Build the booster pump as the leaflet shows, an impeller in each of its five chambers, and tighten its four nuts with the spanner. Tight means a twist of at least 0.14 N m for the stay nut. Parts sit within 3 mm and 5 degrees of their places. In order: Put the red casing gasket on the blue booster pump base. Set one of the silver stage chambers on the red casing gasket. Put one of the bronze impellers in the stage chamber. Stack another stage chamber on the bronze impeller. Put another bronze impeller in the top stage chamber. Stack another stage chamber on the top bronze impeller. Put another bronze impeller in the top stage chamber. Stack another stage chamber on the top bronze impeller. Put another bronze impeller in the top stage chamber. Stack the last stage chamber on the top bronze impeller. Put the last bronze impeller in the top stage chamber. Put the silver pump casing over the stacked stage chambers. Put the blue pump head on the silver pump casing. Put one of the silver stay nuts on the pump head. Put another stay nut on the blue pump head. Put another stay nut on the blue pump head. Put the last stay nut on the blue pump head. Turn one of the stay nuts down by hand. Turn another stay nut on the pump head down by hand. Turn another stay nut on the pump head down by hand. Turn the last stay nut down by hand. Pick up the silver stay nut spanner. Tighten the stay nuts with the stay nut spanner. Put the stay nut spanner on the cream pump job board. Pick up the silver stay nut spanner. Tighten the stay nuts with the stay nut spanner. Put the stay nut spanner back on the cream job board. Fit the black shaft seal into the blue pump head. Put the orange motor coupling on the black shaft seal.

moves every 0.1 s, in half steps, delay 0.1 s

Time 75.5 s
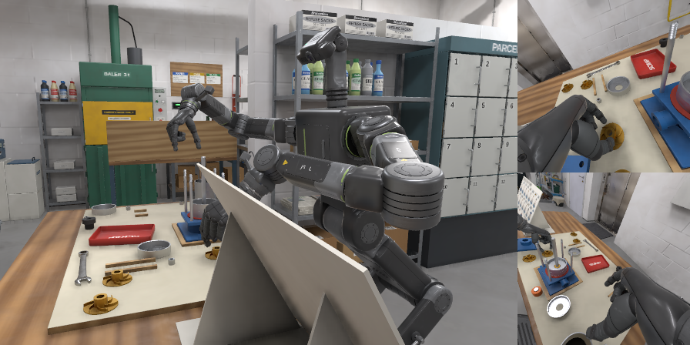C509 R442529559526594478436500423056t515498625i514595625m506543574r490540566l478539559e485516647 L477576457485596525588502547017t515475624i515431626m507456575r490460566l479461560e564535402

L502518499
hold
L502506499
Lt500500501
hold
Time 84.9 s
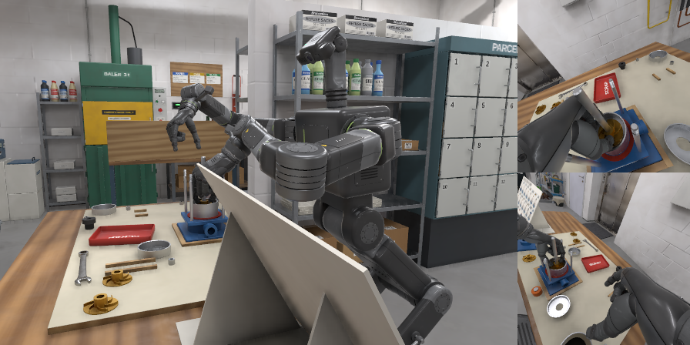C509 R442529559526594478436500423056t515498625i514595625m506543574r490540566l478539559e485516647 L464559498488596525591500541009t516470623i516434624m506457572r490460565l479461558e520528423

L501424497t499507502i499496502m500499503r500500502l500501502
L504404492m500499504r500500502l500500502e494442500
L503392484501498502500t500511502i499492502r500500502l500500503e501436496
L501396461501496502500t500511500i499491500r500500502e516444484
L498416439503496501500t500513500i500487500m500500501e530466472
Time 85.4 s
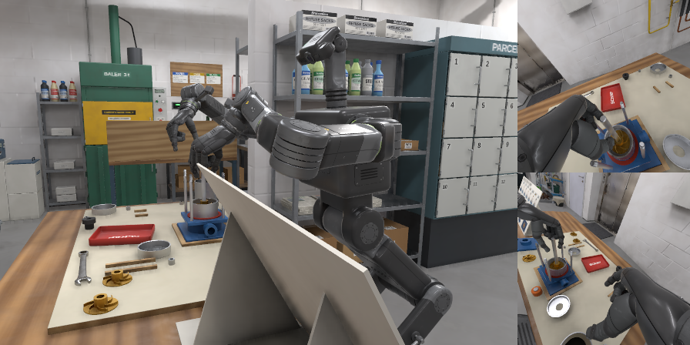C509 R442529559526594478436500423056t515498625i514595625m506543574r490540566l478539559e485516647 L464539496487596525591501542016t515475624i515431626m506456574r490460565l479461559e519518423

L490466417503496501500t500516500i500483500r500500501e550496455
L481518409503498503500t500518500i500482500
L472556410501496504500t500518500i500482500
L467574420t500513500
L463580432501496502500i500494499
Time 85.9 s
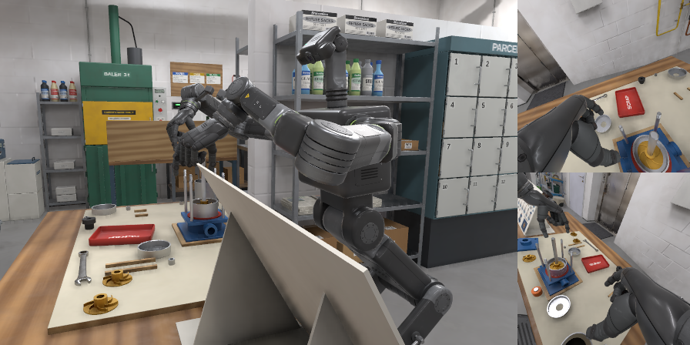C509 R442529559526594478436500423056t515498625i514595625m506543574r490540566l478539559e485516647 L459541475485595527589502545058t515502625i515403626m506456574r490460566l479461559e532521412

L457584439501496504500
L450584443501496504500
L446584449501496504500e512536498
L445574458
L448564467
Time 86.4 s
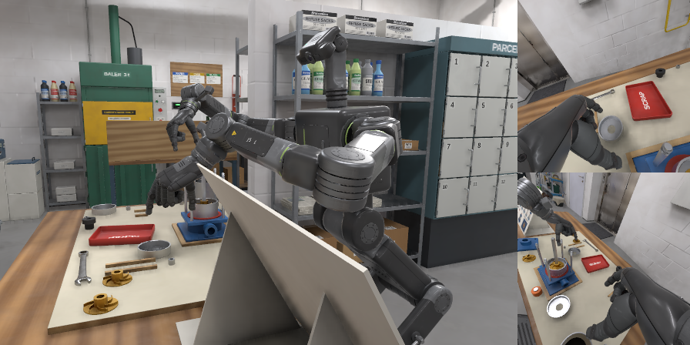C509 R442529559526594478436500423056t515498625i514595625m506543574r490540566l478539559e485516647 L447559463483595527588502547060t515504625i515402625m506456574r490460566l479461559e537529410

L460544478501498502500
L474528486
L487512494
hold
hold
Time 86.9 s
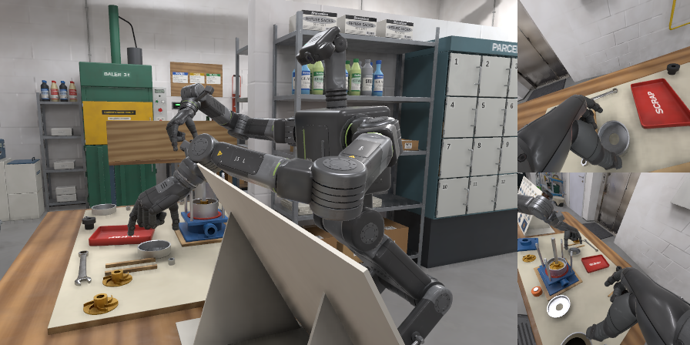C509 R442529559526594478436500423056t515498625i514595625m506543574r490540566l478539559e485516647 L440568459482595527588503548060t515504625i515402625m506456574r490460566l479461559e535534412

hold
hold
hold
L503496501
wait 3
L502506499
L502516499
L502530499
L502538499
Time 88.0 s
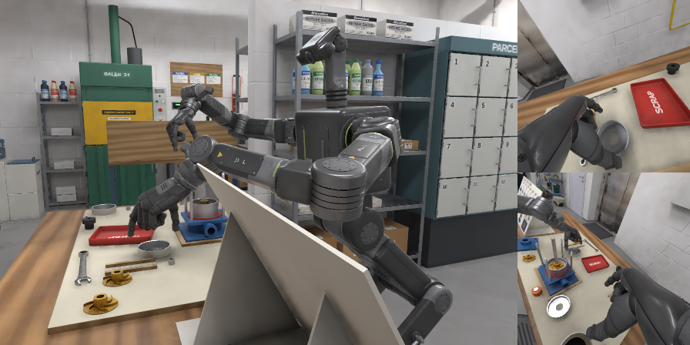C509 R442529559526594478436500423056t515498625i514595625m506543574r490540566l478539559e485516647 L439570459482595527588503548060t515504625i515402625m506456574r490460566l479461559e535535413

L502538499
L502532499
L504524499
L504518499
hold
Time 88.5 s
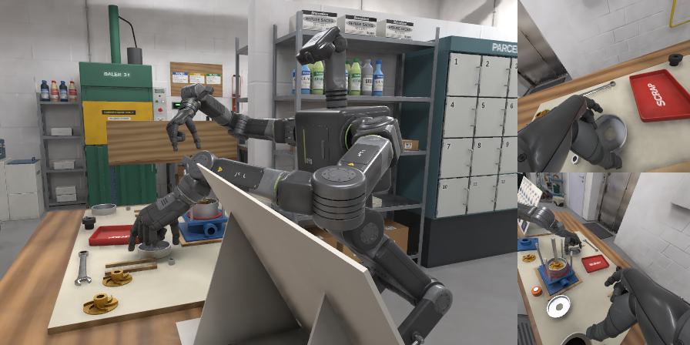C509 R442529559526594478436500423056t515498625i514595625m506543574r490540566l478539559e485516647 L439578459482595527588503548060t515504625i515402625m506456574r490460566l479461559e536539413

hold
L502498499
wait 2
Lt500496500i500506500
L502498499
Lt500496500i500506500
Lt500496500i500506500
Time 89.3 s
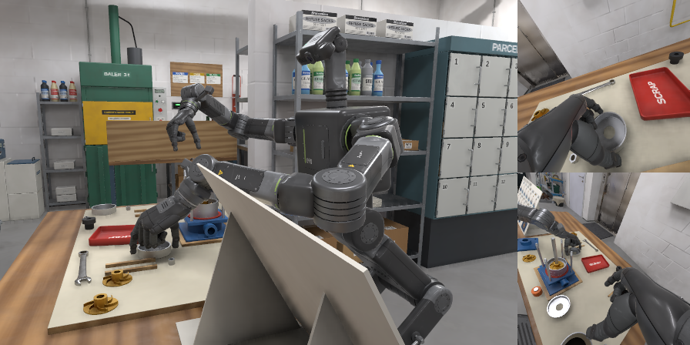C509 R442529559526594478436500423056t515498625i514595625m506543574r490540566l478539559e485516647 L440579459482595527588503548055t515501625i515407625m506456574r490460566l479461559e536540413

Lt500496500i500506500
Li500506500
Lt499500500i500502500
Lt500495500i500506500m500500499r500500499
Lt500490501i500510501m500500497r500500497l500500497
Lt501487500i501512500l501500497
Lm500500497r500500497
Li501513500m500500497r500500497l501499498
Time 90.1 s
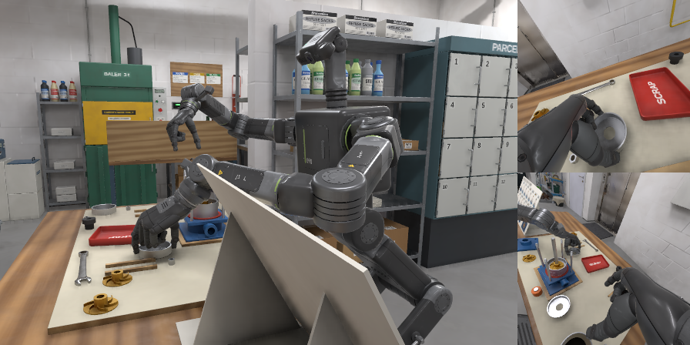C509 R442529559526594478436500423056t515498625i514595625m506543574r490540566l478539559e485516647 L440579459482595527588503548048t515497624i515413625m506456571r490460563l479461557e536540413

Lm500500497l500500498
Lm500500497r500500497l500500498
Lt500487501m500500497r500500497l500500498
hold
L502492499m500500497r500499497l500499498
L502482499
